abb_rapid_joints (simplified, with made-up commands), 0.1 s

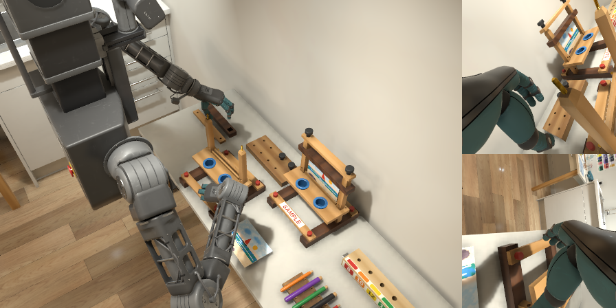R joints -8 48 -29 129 63 -62 -99, 317 -123 125, 50 21 -84, -59 80 -15, 96, tips 15 -25 115, 21 118 116, 4 119 118, -12 120 114. L joints 83 66 -109 128 -154 33 -126, 471 146 240, 24 -10 -97, -73 63 -24, 56, tips 15 -11 124, 24 -82 125, 6 -82 125, -10 -41 66. Torso joints 559. Base. Camera -114 -946 1366, 34 59 -73, 85 -53 -3
T_ROB_R: MoveAbsJ [-7.8,48.3,-29.4,129.0,63.3,-62.2,-99.4], v10, fine, tool0;
T_ROB_R: g_MoveTo 96.0;
T_ROB_R: Set_thumb [15.1,-25.4,115.4];
T_ROB_R: Set_index [21.4,118.2,116.3];
T_ROB_R: Set_middle [4.0,119.4,117.7];
T_ROB_R: Set_ring [-12.1,119.6,113.8];
T_ROB_L: MoveAbsJ [82.9,66.0,-109.4,128.4,-154.5,33.1,-125.6], v10, fine, tool0;
T_ROB_L: g_MoveTo 56.2;
T_ROB_L: Set_thumb [14.9,-11.2,124.0];
T_ROB_L: Set_index [24.2,-82.4,125.5];
T_ROB_L: Set_middle [6.2,-82.4,125.3];
T_ROB_L: Set_ring [-10.0,-40.7,66.0];
Set_torso [558.9];
Set_base [0.0,0.0,0.0];

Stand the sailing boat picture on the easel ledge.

T_ROB_R: MoveAbsJ [-2.6,49.8,-31.7,125.6,69.3,-69.7,-105.2], v300, fine, tool0;
T_ROB_R: Set_thumb [15.2,-25.2,115.4];
T_ROB_R: Set_index [21.4,118.4,116.6];
T_ROB_R: Set_middle [4.0,119.3,117.7];
T_ROB_R: Set_ring [-12.2,119.6,113.9];
T_ROB_L: MoveAbsJ [83.0,66.0,-109.5,128.4,-154.4,33.1,-125.6], v10, fine, tool0;
T_ROB_L: g_MoveTo 56.7;
T_ROB_L: Set_thumb [14.7,-11.2,124.0];
T_ROB_L: Set_index [24.2,-82.6,125.5];
T_ROB_L: Set_middle [6.1,-82.9,125.3];
T_ROB_L: Set_ring [-10.0,-40.7,66.1];
